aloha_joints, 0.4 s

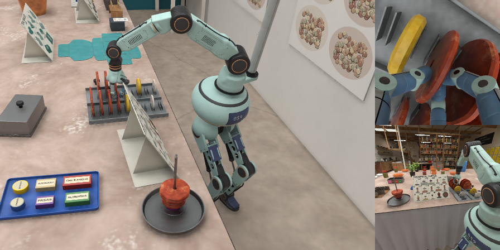R joints 118 53 75 10 57 -13, -315 -548 100, 0 0 -100, -35 -94 0, 6, tips 0 -15 146, 7 6 145, -7 6 145. Torso joints 237. Base. Camera 1196 -1258 1060, -65 51 -56, 58 81 6
[2.051, 0.927, 1.311, 0.173, 0.987, -0.229, 0.04, 0.000, -0.015, 0.146, 0.007, 0.006, 0.145, -0.007, 0.006, 0.145, 0.237, 0.000, 0.000, 0.000]

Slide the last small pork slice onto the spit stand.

[2.056, 0.797, 1.281, 0.139, 1.152, -0.222, 0.00, 0.000, -0.006, 0.142, 0.003, 0.000, 0.142, -0.002, 0.000, 0.141, 0.237, 0.000, 0.000, 0.000]
